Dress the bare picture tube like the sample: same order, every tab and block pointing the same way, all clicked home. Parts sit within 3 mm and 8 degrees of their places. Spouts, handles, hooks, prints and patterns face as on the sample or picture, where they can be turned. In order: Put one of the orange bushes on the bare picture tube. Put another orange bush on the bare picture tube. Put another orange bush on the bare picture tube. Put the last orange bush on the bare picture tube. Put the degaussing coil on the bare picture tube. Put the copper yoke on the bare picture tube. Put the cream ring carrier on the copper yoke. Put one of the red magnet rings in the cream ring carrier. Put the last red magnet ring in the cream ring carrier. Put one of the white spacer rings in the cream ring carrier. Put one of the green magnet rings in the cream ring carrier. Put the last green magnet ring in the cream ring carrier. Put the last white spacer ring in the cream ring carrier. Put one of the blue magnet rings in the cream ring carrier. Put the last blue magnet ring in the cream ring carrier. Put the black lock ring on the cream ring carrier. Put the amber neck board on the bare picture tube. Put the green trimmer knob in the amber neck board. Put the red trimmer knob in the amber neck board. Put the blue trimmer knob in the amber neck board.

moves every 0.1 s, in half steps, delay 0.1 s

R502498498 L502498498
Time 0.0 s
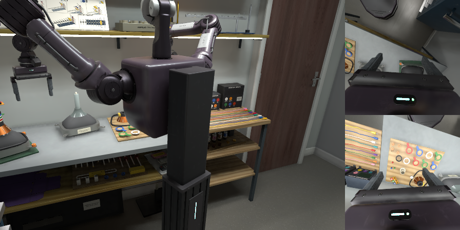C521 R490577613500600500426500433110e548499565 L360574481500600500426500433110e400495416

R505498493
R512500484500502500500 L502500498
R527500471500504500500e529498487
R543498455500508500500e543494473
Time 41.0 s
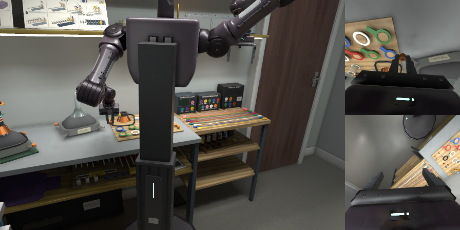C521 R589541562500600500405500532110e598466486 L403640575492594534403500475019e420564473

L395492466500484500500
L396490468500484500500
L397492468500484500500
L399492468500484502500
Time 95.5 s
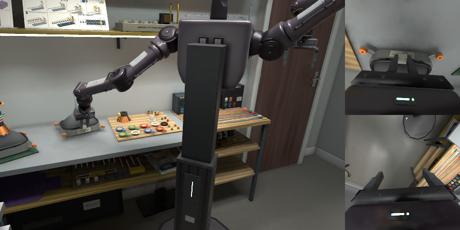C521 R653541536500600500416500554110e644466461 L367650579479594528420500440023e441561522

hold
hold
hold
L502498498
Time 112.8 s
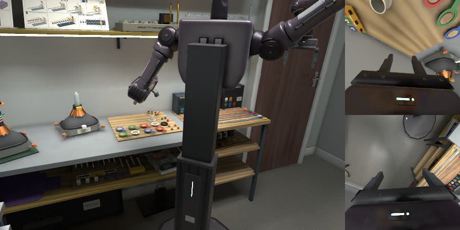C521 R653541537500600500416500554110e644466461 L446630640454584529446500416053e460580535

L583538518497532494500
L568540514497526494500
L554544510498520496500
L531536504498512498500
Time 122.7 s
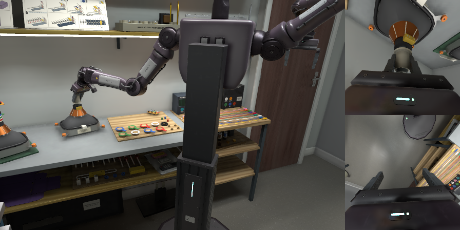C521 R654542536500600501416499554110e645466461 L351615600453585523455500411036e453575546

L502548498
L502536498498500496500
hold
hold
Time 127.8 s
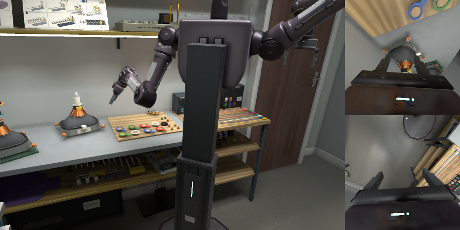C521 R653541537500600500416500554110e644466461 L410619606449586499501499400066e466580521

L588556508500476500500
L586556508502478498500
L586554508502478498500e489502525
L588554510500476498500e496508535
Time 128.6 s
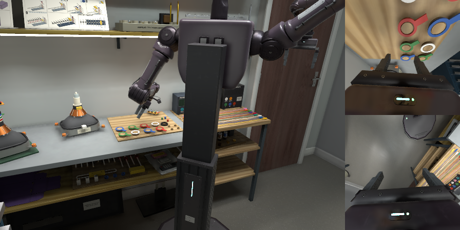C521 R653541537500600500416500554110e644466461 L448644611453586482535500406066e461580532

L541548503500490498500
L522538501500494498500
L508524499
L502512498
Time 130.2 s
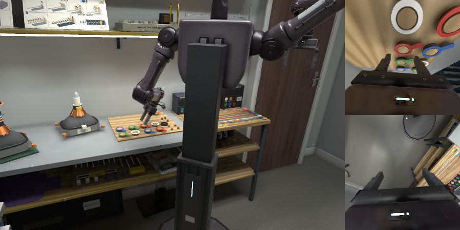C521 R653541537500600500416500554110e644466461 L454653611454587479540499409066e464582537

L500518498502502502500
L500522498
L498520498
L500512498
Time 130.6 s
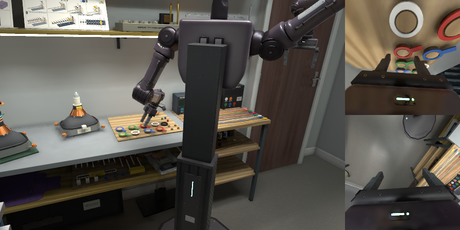C521 R653541537500600500416500554110e644466461 L454657611453586480540500408066e464582537

hold
L500500498
L500500498500500498460
L500500498500500500460
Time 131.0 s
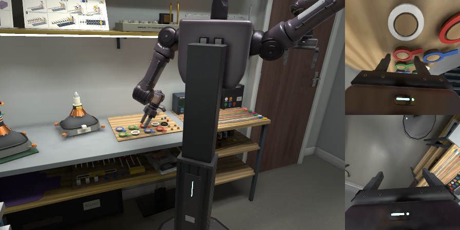C521 R653541537500600500416500554110e644466461 L454658611454586480540500408066e465582537

L500498500500500500460
L498498500
L498498498500500500460
L500500498500500500490
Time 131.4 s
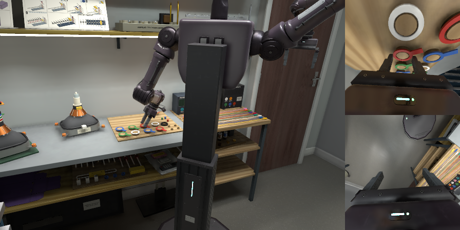C521 R653541537500600500416500554110e644466461 L454658611454586480540500408052e465582537

L500500498500500500490
L500500498500500500490
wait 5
L498490498
L498478498
L488460499500502500500
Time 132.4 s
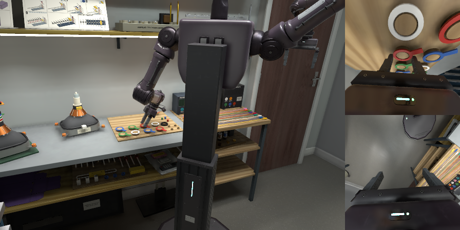C521 R653541537500600500416500554110e644466461 L454656611454586480540500408052e464582537

L476448501
L450444504500504500500
L428446505500506500500
L414446506500508500500
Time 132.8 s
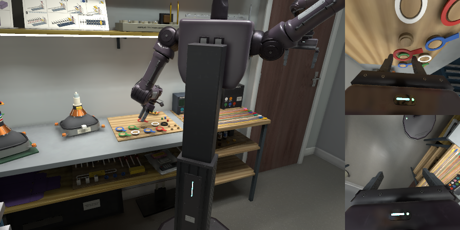C521 R654541536500600500416500554110e644466461 L446645612453587481537500407052e462581533

L410446507500508500500
L410446507500508502500
L410444509500508502500
L410442509500508500500
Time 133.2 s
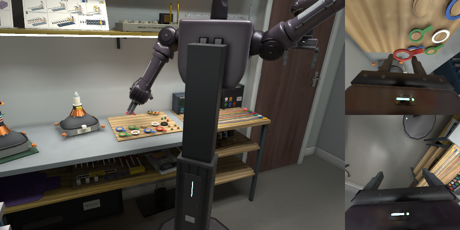C521 R653541537500600500416500554110e644466461 L426633614452586484531500405052e460580533

L410444507500508500500
L410444505500508502500
L410444507500508502500
L410444507500510502500
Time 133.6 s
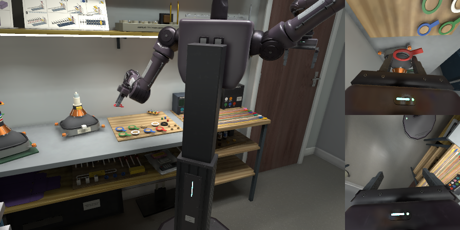C521 R653541537500600500416500554110e644466461 L406621615451587487525500403052e459579537

L410444507500508500500
L410442507500508500500
L410442507500508502500
L412444506500508502500
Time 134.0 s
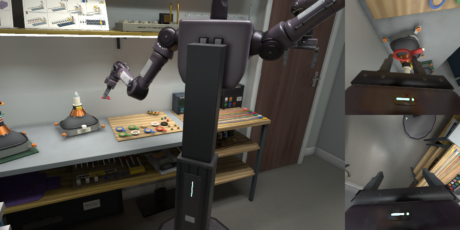C521 R653541537500600500416500554110e644466461 L386609617451587490519500402052e454576545

L414446504500508500500
L419450494502508500500
L423458483502508502500
L433472462500508502500
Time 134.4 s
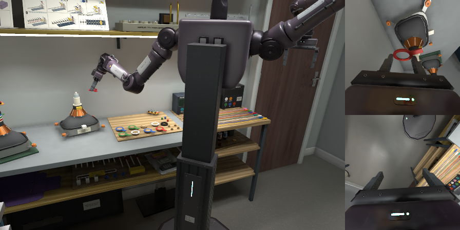C521 R653541537500600500416500554110e644466461 L366598617451587494513500401052e448571552

L441482445500508502500
L452492437500506502500
L462498438500504500500
L472510451500504500500e493498479
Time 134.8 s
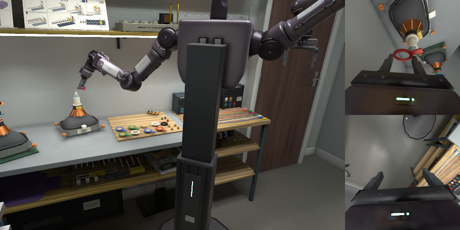C521 R653541537500600500416500554110e644466461 L354595606450586497507500400052e447570549

L480520466e496498480
L490532481
L499540492500502500500
L502534498
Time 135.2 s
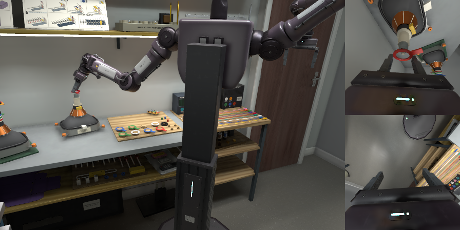C521 R653541537500600500416500554110e644466461 L350601600450587497506500400052e447570546

L502522498
L502512496
hold
hold
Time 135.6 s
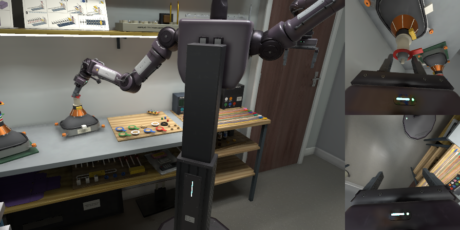C521 R653541537500600500416500554110e644466461 L350606600450586498505500400052e447570545

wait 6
L504496498
hold
hold
hold
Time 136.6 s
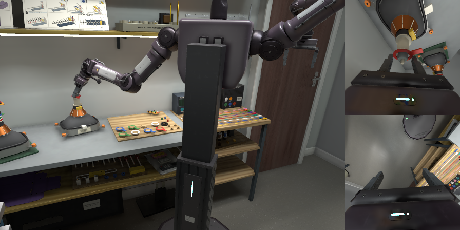C521 R653541537500600500416500554110e644466461 L350606600450586498505500400052e447571545

hold
hold
L502496496
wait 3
L500502498500498500500
L500508498500496500500
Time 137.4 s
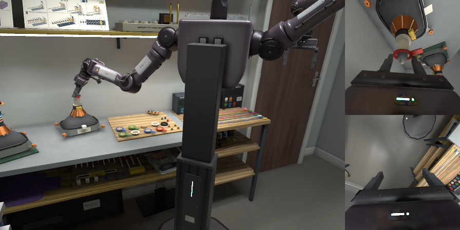C521 R653541537500600500416500554110e644466461 L350606600450586497505500400052e447571545

L500512496
L500516496
L502526498
L502538496
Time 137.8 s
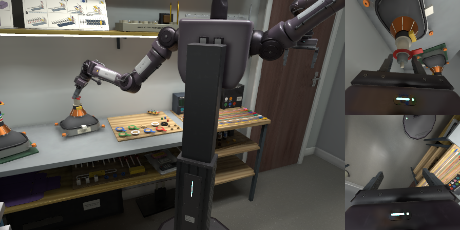C521 R653541537500600500416500554110e644466461 L350610600450586497507500400052e447571545

L500536496
L500532498
L500522498
L500514498
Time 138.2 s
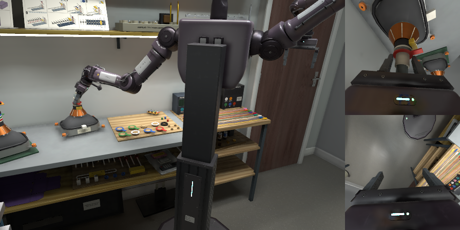C521 R653541537500600500416500554110e644466461 L350618600450586496507500400052e447571544

hold
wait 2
L500498496500500500510
L500498496500500500509
hold
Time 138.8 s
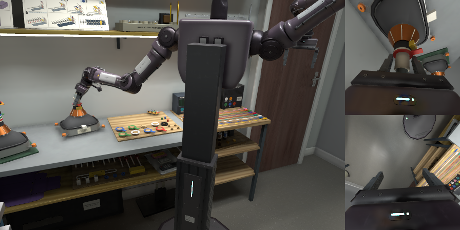C521 R653541537500600500416500554110e644466461 L350619600450587497506500400052e447571544

hold
hold
hold
hold
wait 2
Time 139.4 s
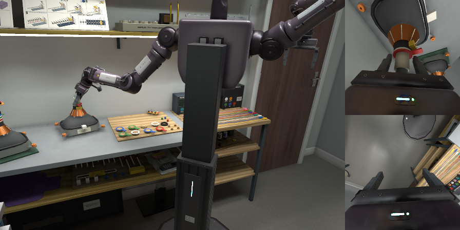C521 R653541537500600500416500554110e644466461 L350619599450587497507500400061e447571544

L502498498
hold
hold
L502488498
L504474498
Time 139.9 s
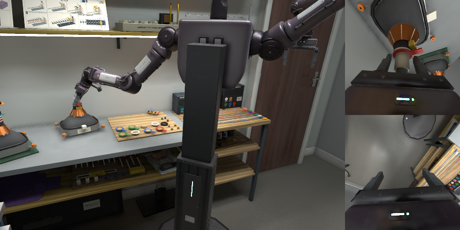C521 R653541537500600500416500554110e644466461 L350618599450587496507500400061e447571544

L512456499
L522442499
L532428500
L538424501500500500505
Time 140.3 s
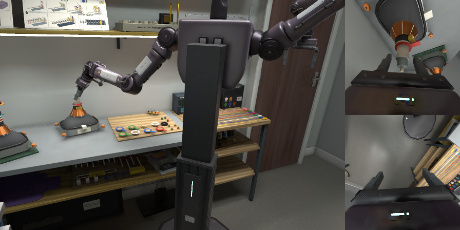C521 R653541537500600500416500554110e644466461 L354606600450586497506500400061e449573544

L540438511500502500500
L541462525500508500500
L553486540500516500500
L566502549500522498500
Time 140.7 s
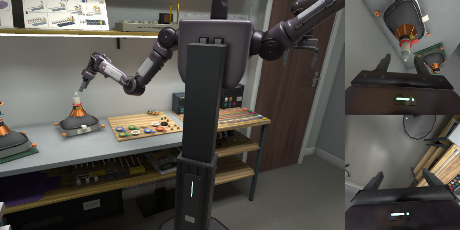C521 R653541537500600500416500554110e644466461 L364597606450586500500500400066e453576546

L581518537500528498500
L593530519500530500500
L597538501500528500500
L598540490500526500500
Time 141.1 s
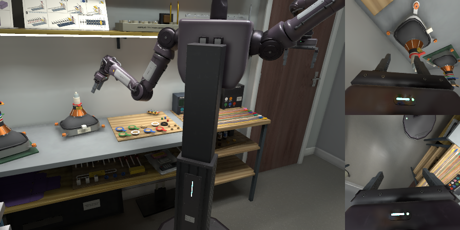C521 R653541537500600500416500554110e644466461 L384603612451587510478500402066e466583541

L595542489500526500500
L595544489502526500500
L595544489502526500500e555506439
L596544491500528498500e538498433
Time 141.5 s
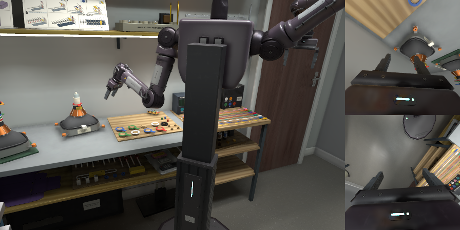C521 R653541537500600500416500554110e644466461 L406613610454586521459500409066e480587527

L596544491500528498500e526486426
L595544489500526500500e510476416
L594544491500526500500e490466415
L594544491500526500500e470454421
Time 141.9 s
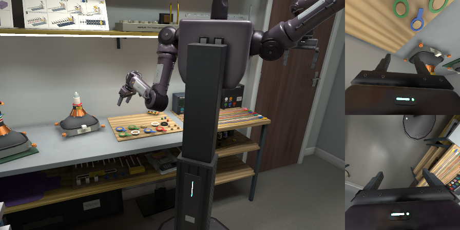C521 R654541536500600500416500554110e644466461 L427622608459586529441500419066e482581509

L596544491500526498500e454446431
L596544491500528498500e442444449
L598546490500528498500
L598546490500526500500
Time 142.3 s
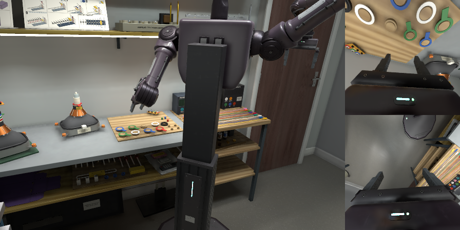C521 R654541536500600500416500554110e644466461 L449632606466587537426500433066e469569497

L597544488502526500500
L597544486500528498500
L591542487500526498500
L581540490500522500500
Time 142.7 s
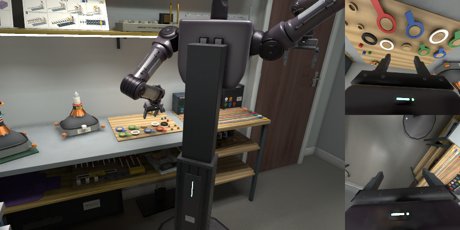C521 R653541536500600500416500554110e644466461 L471642604475586543414500449066e456563501

L566542492500518500500
L550542494500514500500e495516527
L528536497e500514518
L510526499500502498500e503508510
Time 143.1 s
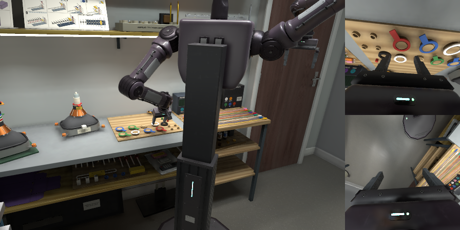C521 R654541537500600500416500554110e644466461 L482651603478586546409499458066e455567507

L502512498500502498500e502504502
L500502498
hold
hold
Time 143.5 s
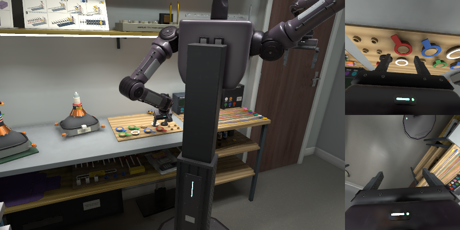C521 R654541536500600500416500554110e644466461 L482653603480587546409500459066e455567507

hold
hold
L498500498
L496502498
L496502500
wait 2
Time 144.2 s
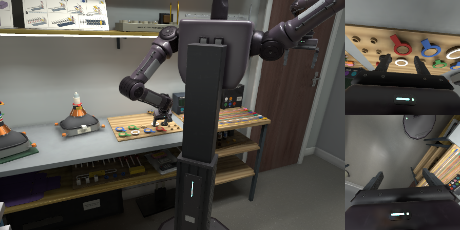C521 R654541536500600500416500554110e644466461 L482653603480587546409500459066e455567507

L498500498
L498502498
L500510498
L500516498
L500520498500502500500
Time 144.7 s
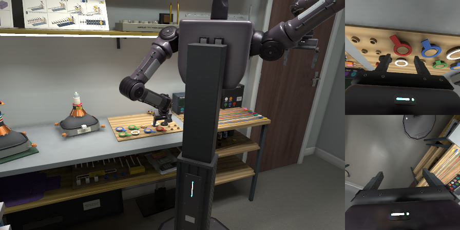C521 R654541536500600500416500554110e644466461 L482655603479587546409500459066e456568507

L500520498
L500512500
hold
hold
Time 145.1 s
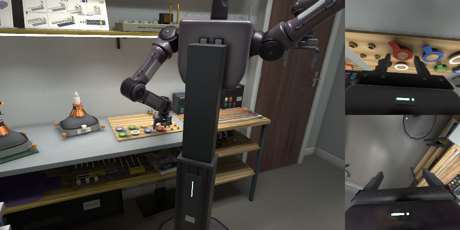C521 R654541537500600500416500554110e644466461 L482658603480587546408500460066e456569508

L498500498500500500460
L498500498500500500460
L498498498500500500460
L500498498
L500500498500500500460
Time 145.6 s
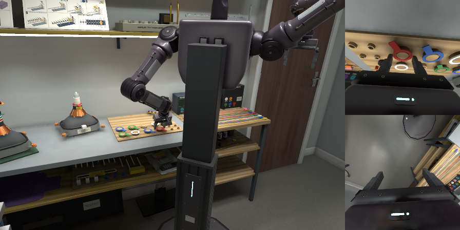C521 R654541536500600500416500554110e644466461 L482658603480587546408500460052e456569508

L498500500500500500490
L498500498500500500490
L498500498500500500490
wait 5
L500490500
L498476500
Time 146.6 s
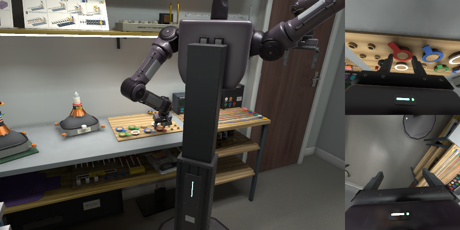C521 R654541536500600500416500554110e644466461 L482658603480587545408499460052e456569508

L486462500502496500500
L472450499502492500500
L445448498500486500500
L421452499500480498500
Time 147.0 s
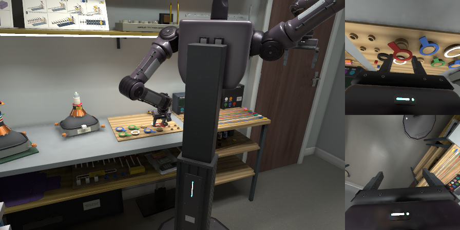C521 R654541537500600500416500554110e644466461 L478649603478586545410500456052e455564503

L407452501500476498500e518484464
L402450502500472500500e528494468
L400450504500472502500
L400450504500474500500
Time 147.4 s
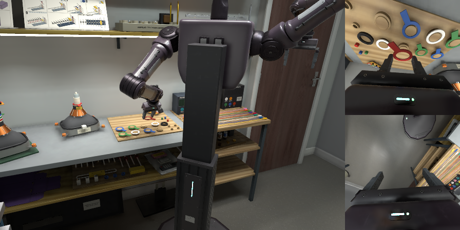C521 R653541536500600500416500554110e644466461 L457638603470587540420500440052e462563496

L402448502500474500500
L401450500500472502500
L399450500500472502500
L399450500500474500500
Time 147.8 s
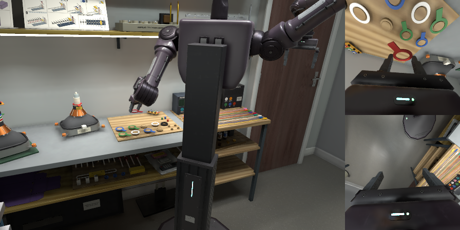C521 R654541536500600500416500554110e644466461 L435627604462586533435500424052e477575501

L399450500500474500500
L399448500498472500500
L401448500498472500500
L401448498500472502500
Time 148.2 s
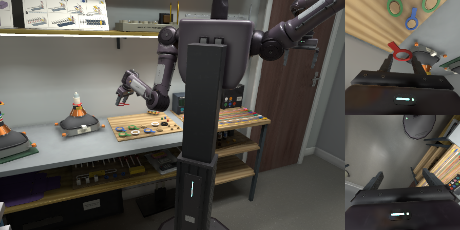C521 R654541537500600500416500554110e644466461 L414616604457587524451500413052e485587524

L399446498500474502500
L399446498500474502500
L401446500500474502500
L405448499500474502500
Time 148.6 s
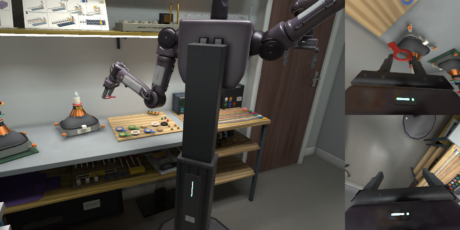C521 R653541537500600500416500554110e644466461 L392605603453587515470500404052e473586540

L411456498500474502500
L413464494500476502500
L412474490500478500500
L412484488500478500500
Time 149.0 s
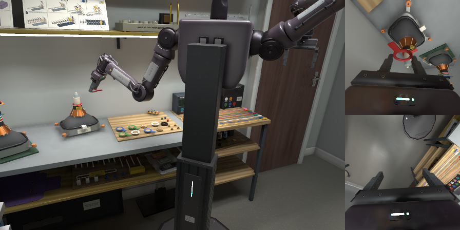C521 R653541537500600500416500554110e644466461 L372596603451587505489500401052e458579546

L418492486500478502500
L428500486500482502500e443456499
L444508488500486502500
L461518491500490502500
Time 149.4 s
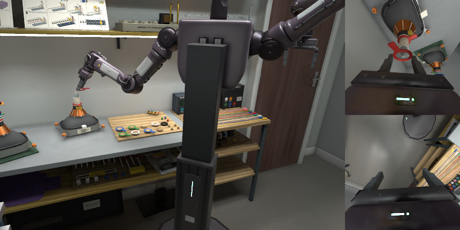C521 R653541537500600500416500554110e644466461 L354596600450587498504500400052e445569546

L479532492
L495540495
L502534496
L502524498
